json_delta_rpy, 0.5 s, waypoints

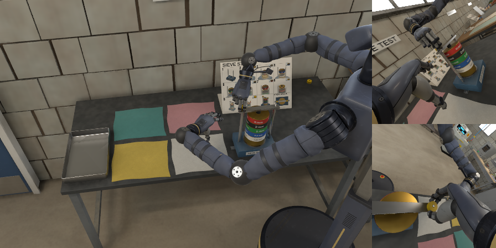R 503 53 286, 0 0 -100, -39 92 0, 21, tips 14 27 125, 24 63 126, 6 63 125, -10 42 57, -22 41 51. L 553 205 223, 2 -58 -82, -3 82 -58, 96, tips 15 12 123, 21 -106 124, 4 -106 125, -13 -107 122, -28 -104 102. Base. Camera -143 1088 1324, 51 -51 -69, -73 -69 -3

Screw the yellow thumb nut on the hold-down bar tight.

{"right": {"position": {"x": 0.5, "y": -0.1, "z": -0.2}, "rotation": {"roll": 0.0, "pitch": 0.0, "yaw": -31.0}, "grip": 0.07, "thumb": {"thumb_x": 3.1, "thumb_y": 17.0, "thumb_z": -4.2}, "index": {"index_x": -1.7, "index_y": -9.8, "index_z": -2.9}, "middle": {"middle_x": -0.2, "middle_y": -5.8, "middle_z": -2.1}, "ring": {"ring_x": -1.0, "ring_y": 0.9, "ring_z": -0.9}, "little": {"little_x": 0.6, "little_y": -0.8, "little_z": 0.7}}, "left": {"position": {"x": -0.1, "y": 0.1, "z": -0.5}, "index": {"index_x": 0.0, "index_y": 0.1, "index_z": 0.0}, "middle": {"middle_x": 0.0, "middle_y": 0.1, "middle_z": 0.0}}}
